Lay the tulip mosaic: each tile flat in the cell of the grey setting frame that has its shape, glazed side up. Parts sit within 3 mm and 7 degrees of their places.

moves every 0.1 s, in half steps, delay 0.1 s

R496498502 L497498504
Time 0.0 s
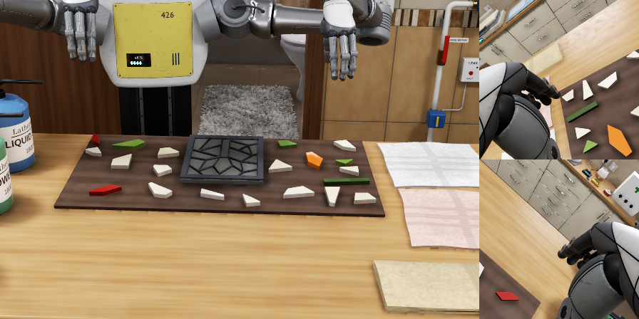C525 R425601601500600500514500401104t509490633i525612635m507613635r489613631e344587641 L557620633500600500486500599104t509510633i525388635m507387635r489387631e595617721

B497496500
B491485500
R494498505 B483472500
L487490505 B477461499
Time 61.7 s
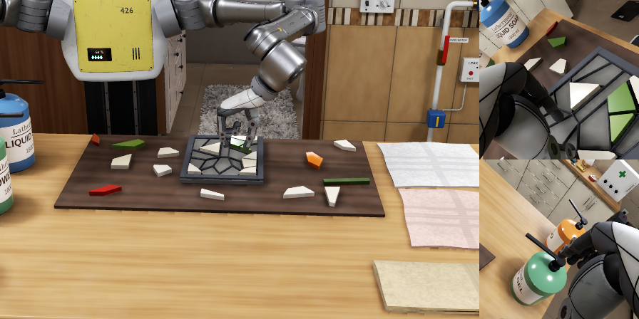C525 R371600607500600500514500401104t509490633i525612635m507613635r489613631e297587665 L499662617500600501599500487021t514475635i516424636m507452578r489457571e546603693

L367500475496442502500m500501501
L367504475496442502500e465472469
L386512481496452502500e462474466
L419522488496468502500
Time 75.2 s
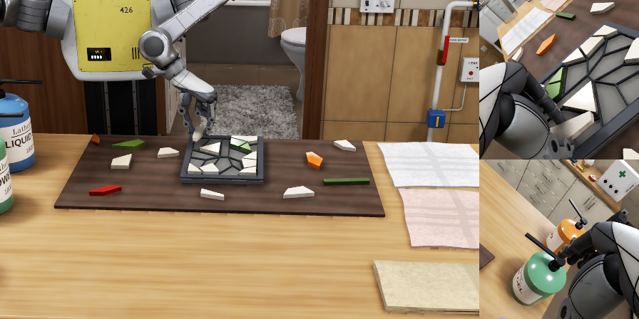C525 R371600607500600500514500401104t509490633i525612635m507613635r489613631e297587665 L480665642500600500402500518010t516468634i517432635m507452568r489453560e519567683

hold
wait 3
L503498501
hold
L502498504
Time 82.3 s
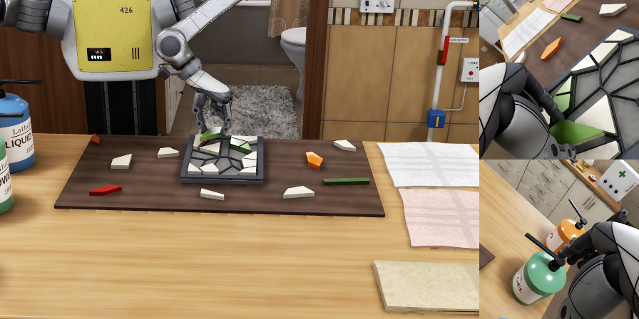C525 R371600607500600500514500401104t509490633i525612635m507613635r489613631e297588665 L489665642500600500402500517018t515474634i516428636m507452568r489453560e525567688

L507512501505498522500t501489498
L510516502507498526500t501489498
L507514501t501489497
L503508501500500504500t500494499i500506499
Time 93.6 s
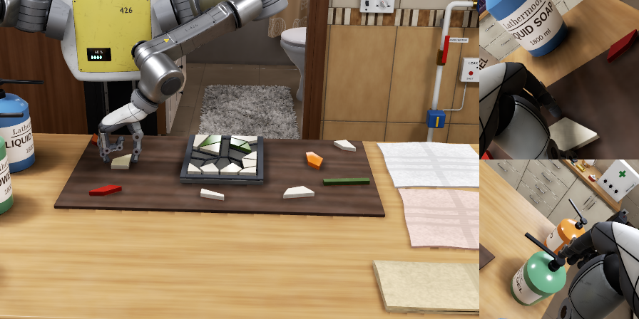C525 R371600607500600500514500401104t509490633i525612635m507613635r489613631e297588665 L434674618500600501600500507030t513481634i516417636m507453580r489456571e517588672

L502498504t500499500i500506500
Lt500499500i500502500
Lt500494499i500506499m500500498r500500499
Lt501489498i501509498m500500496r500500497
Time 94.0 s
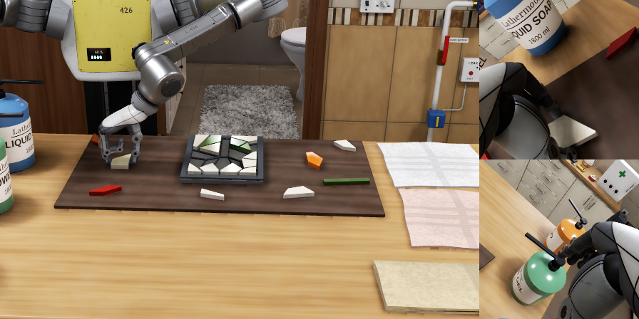C525 R371600607500600500514500401104t509490633i525612635m507613635r489613631e297587665 L434674618500600500600500507024t514478634i516422636m507453580r489456571e518588672

Lt501488498i501510498
L501496502t501487498i502512498m500500497r500500497
L501482502t501488498i501512498m500500497r500500497
L504464503500498500500t501488498m500500497r500500497e501482506
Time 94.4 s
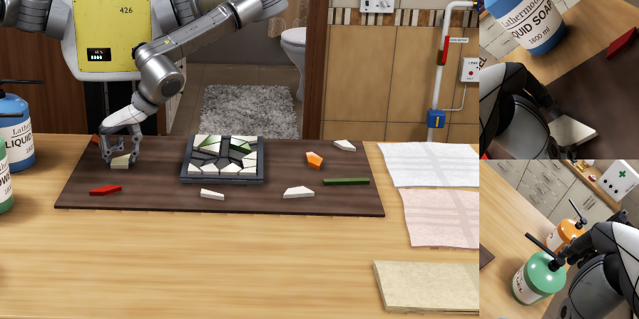C525 R371600607500600500514500401104t509490633i525612635m507613635r489613631e297588665 L434673618500600500600500507021t514475634i517423636m507453575r489456566e518588673

L521444505500492500500t501488497m500500497r500500497e513466520
L542432507500484500500t501488497m500500497r500499497e530458536
L584444510500472500500t501488497m500500497r500499497e555456557
L619464512500458500500t501489498m500500497e570456574
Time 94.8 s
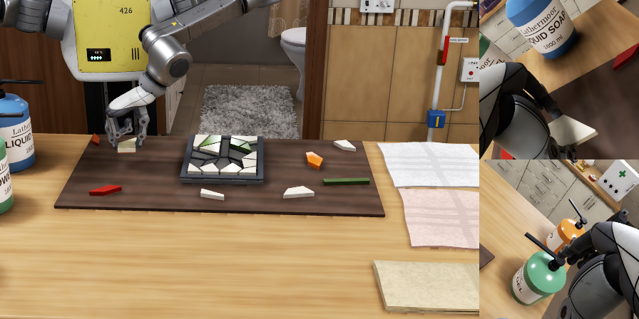C525 R371600607500600500514500401104t509490633i525612635m507613635r489613631e297588665 L441662619500600500599500516021t514475634i516423636m507453571r489456563e521581677

L636482514500452500500t501489498m500499497r500499498e571462583
L638490513500450500500t501489498e562468583
L636496514500450500500t501488498m500498499r499498499e554474580
L634502513501452497500t500488498e544476574
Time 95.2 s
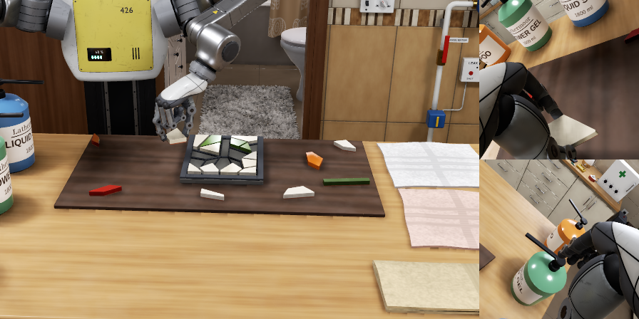C525 R371600607500600500514500401104t509490633i525612635m507613635r489613631e297588665 L470659622499600500587501550022t514475634i516423636m507452568r489454561e536572696

L636506514501452497500t500488498e539488570
L629512513501454497500t500488498e549514567
L598524510499464498500t500488497e545536546
L562532506499478498500t500488497e533542523
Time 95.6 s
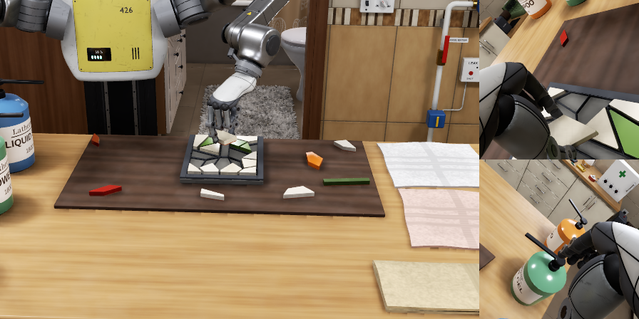C525 R371600607500600500514500401104t509490633i525612635m507613635r489613631e297588665 L498661625499600500564500576022t514476634i516423636m507451568r488453560e547570713

L527524504499490498500t500488497e516528505
Lt500488498e503510496
L498498501t500488498i502512497
Lt500488498
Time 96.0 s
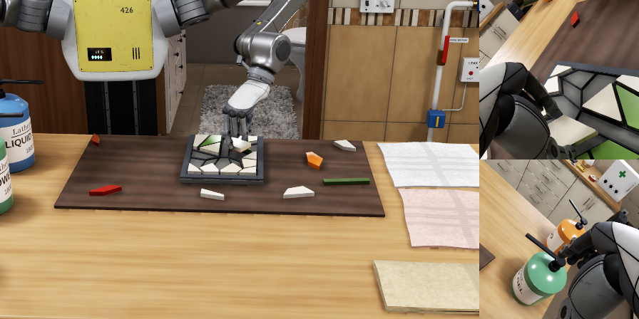C525 R371600607500600500514500401104t509490633i525612635m507613635r489613631e297588665 L503665625500600500559500581022t514476634i516423636m507451568r488453560e551576717

L498498501502500499500t500488498
L497506499511500492500t500488498
L495514498520502483500t500488498i501511498
L494514497515502485500t500487498
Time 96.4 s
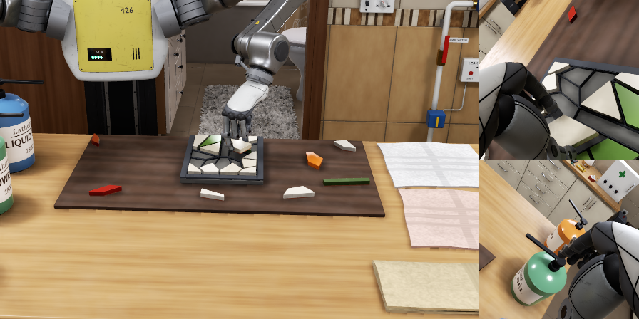C525 R371600607500600500514500401104t509490633i525612635m507613635r489613631e297588665 L503666625504600506559493580023t514476634i517424635m507451568r488453560e550575715

L496510500t500490498i501508498
L500506504t500497499i500503499
Lt500501500i500501500
Lt500501500i501500500
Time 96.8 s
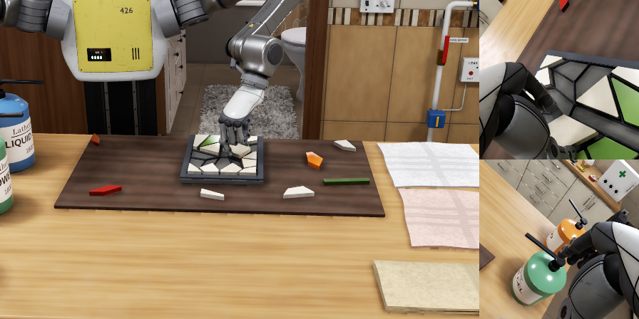C525 R371600607500600500514500401104t509490633i525612635m507613635r489613631e297588665 L503669625508599510559487580024t514477634i516422635m507451568r488453560e548574711

Lt500501500i501500500
L498496501t500501500i500499500
L498494501t500503500i500497500
L499486503t499504500m500501503r500501503
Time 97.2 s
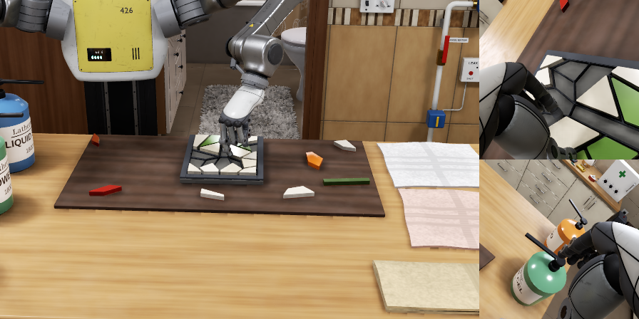C525 R371600607500600500514500401104t509490633i525612635m507613635r489613631e297588665 L503668625508599510559487580026t514478634i517421635m507451568r488453560e548574710

L499480503t500502500i500498500m500501506r500501505
L499484503i499499500m500500506r500501506
Lm500500506r501501506
Lm500501505r501501505
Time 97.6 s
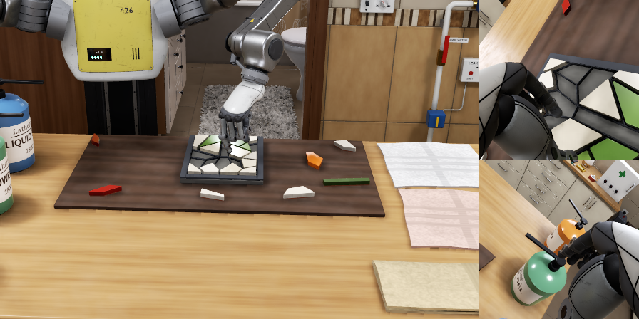C525 R371600607500600500514500401104t509490633i525612635m507613635r489613631e297588665 L503666625508599510559487580029t513481634i516419635m507452575r489455567e548574712

Lm500501505r500502504
hold
Lr500501501
hold
L497498504
hold
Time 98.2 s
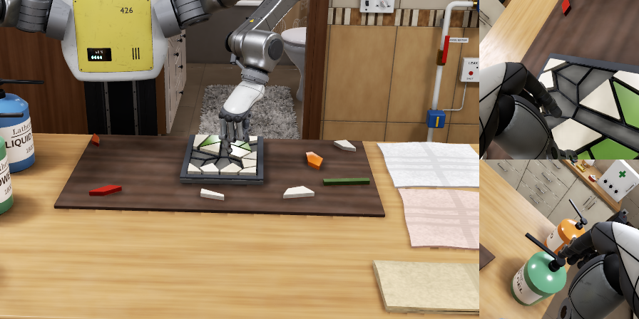C525 R371600607500600500514500401104t509490633i525612635m507613635r489613631e297588665 L503666625508599510559487580029t513481634i516418635m507453580r489457571e548574712

hold
hold
L494486485498498501500
L488476464499494503500t500498500i500502500
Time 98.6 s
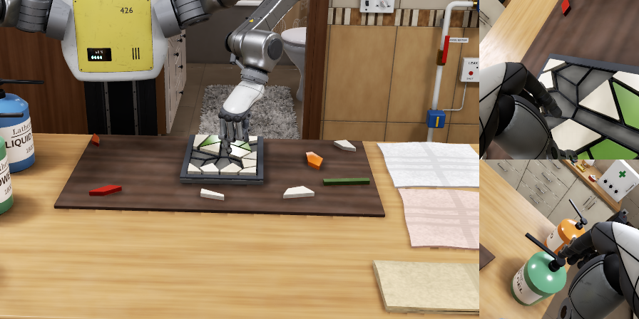C525 R371600607500600500514500401104t509490633i525612635m507613635r489613631e297588665 L502665624508599510559488580029t513481634i516418635m507453580r489457571e547574711

L478480432497490504500t501494500i500505500e464496444
L469488403493484504500t501491500i500508500e452502426
L464492388491482505500t501495500i500505500e443510417
L463496386489482506500t501496500i500505500e440518416
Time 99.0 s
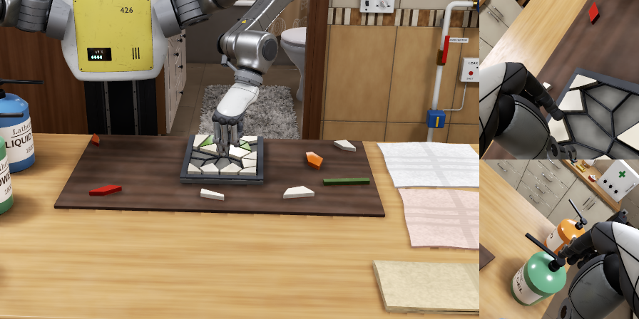C525 R371600607500600500514500401104t509490633i525612635m507613635r489613631e297588665 L498662607505600508552491585019t515474634i516424635m507453580r489457571e541573702

L465502390488482504500t501496500i500505500e437524420
L467508395488484504500t500499500i500502500e435530424
L474520421490488503500t501494499i501507499m500500499r500500499
L483526450492492502500t500500499i500501500m500500501r500500501
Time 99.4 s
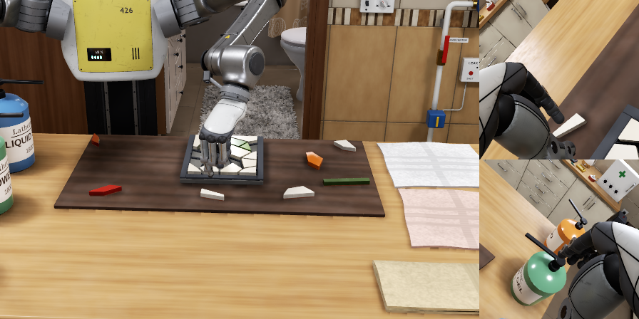C525 R371600607500600500514500401104t509490633i525612635m507613635r489613631e297588665 L490663584500600503542497591014t515471634i516428635m507453580r489457571e529578685

L495518478t500496499i500504499m500501500r500500499
L502506495t500501500i499498500m500500501r500500501
Lt500501501
hold
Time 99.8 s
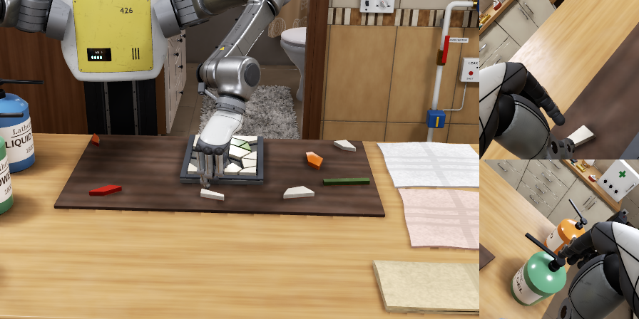C525 R371600607500600500514500401104t509490633i525612635m507613635r489613631e297587665 L489667579500600500539500592010t516468633i516431635m507453580r489457571e524581680

L499502503
L499518503500496500500
L502532504
L502532504500498500500
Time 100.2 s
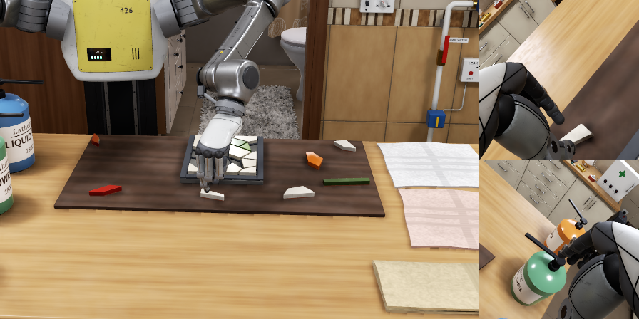C525 R371600607500600500514500401104t509490633i525612635m507613635r489613631e297588665 L489670579500600500538500593012t515470634i516430635m507453580r489457572e524582679

L502524504t500498500i500501500
L499512503t501495500i500504500
Lt501495500
Lt501495500i501504500
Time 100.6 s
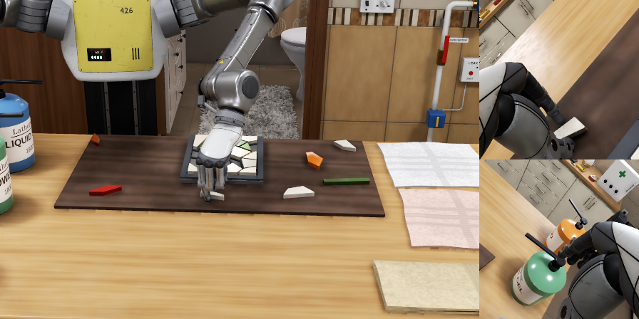C525 R371600607500600500514500401104t509490633i525612635m507613635r489613631e297588665 L489674579500600500537500593008t516466634i516432635m507453580r489457572e523584678

Lt501496500i501504500
Lt501496500i501504500
Lt500499500i500501500
Lt500495498i500504498m500500499r500500498
Lt501491497i501509497m500500496r500500497
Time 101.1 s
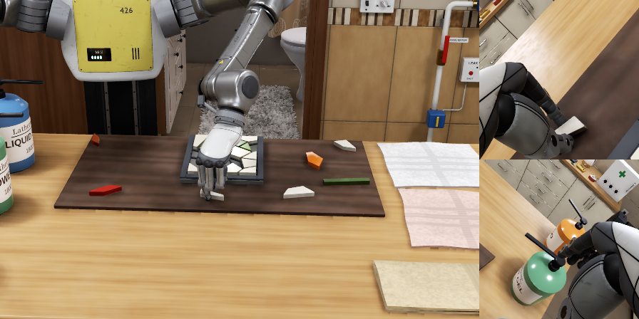C525 R371600607500600500514500401104t509490633i525612635m507613635r489613631e297588665 L489674579500600500537500593003t516463635i517435636m507453580r489457572e523584678

Lt501489496i501510496r500500497
L499496503t501490497m500500497r500500497
L499482503t501490497i502510497m500500497r500500497
L501464506t501490497m500500497r500500497e499488503
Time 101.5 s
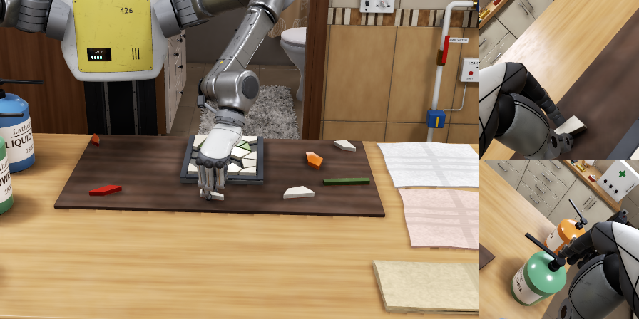C525 R371600607500600500514500401104t509490633i525612635m507613635r489613631e297588665 L489674579500600500537500593002t517462634i517436635m507453577r489457568e523584678

L506442520500508500500t501490497m500500497r500500497e514480518
L515430537500520500500t500490497m500500497r500499497
L530444570500538500500t501490497m500500497r500499497
L544464597500554500500t501490497m500500497r500499497
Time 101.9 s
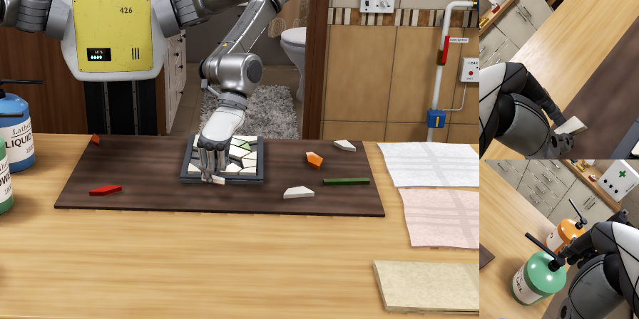C525 R371600607500600500514500401104t509490633i525612635m507613635r489613631e297587665 L490664582500600500544500590002t516462634i518436635m507452573r489456564e528580683

L552480611501560502500t501490497m500500497r500499498
L552490611503562501500t501490497m500500497e569538567
L550496612503564501500t501490497m500499498r500498499e554532560
L548502613503566501500t501490497e544528554
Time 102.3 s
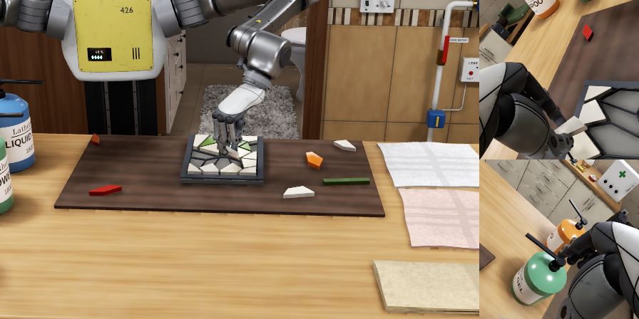C525 R371600607500600500514500401104t509490633i525612635m507613635r489613631e297588665 L500659604501600499576500564002t516462634i518436635m507452569r489455561e546585700

L550508612503564501500t501490497e537526548
L547512606504560500500t501490497e528522540
L536524581504546500500t501490497e517518523
L522532550505530502500
